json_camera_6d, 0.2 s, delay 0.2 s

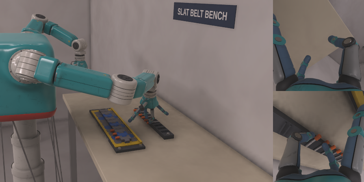R 56 132 1461, -2 89 46, -35 -44 83, 28, tips 0 -20 123, 93 0 111, 0 21 123, -95 0 110. L -330 -58 1837, -2 96 29, -93 8 -35, 62, tips 0 37 123, 97 0 108, 0 -38 123, -96 0 108. Base. Camera 586, 3 -96 -29
{"right": {"position": [0.056, 0.132, 1.461], "rotation": [-0.938, 0.142, -0.317, -0.346, -0.438, 0.830], "gripper": 0.028, "thumb": [0.000, -0.020, 0.123], "index": [0.093, 0.000, 0.111], "middle": [0.000, 0.021, 0.123], "ring": [-0.095, 0.000, 0.110]}, "left": {"position": [-0.330, -0.058, 1.837], "rotation": [0.359, 0.278, -0.891, -0.933, 0.084, -0.350], "gripper": 0.062, "thumb": [0.000, 0.037, 0.123], "index": [0.097, 0.000, 0.108], "middle": [0.000, -0.038, 0.123], "ring": [-0.096, 0.000, 0.108]}, "base": [0.000, 0.000, 0.000]}

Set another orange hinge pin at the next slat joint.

{"right": {"position": [0.055, 0.144, 1.467], "rotation": [-0.938, 0.142, -0.316, -0.345, -0.437, 0.830], "gripper": 0.017, "thumb": [0.000, -0.015, 0.123], "index": [0.096, 0.000, 0.108], "middle": [0.000, 0.015, 0.123], "ring": [-0.097, 0.000, 0.109]}, "left": {"position": [-0.330, -0.058, 1.836], "rotation": [0.359, 0.278, -0.891, -0.933, 0.084, -0.350], "gripper": 0.062, "thumb": [0.000, 0.038, 0.123], "index": [0.097, 0.000, 0.109], "middle": [0.000, -0.038, 0.123], "ring": [-0.097, 0.000, 0.108]}, "base": [0.000, 0.000, 0.000]}
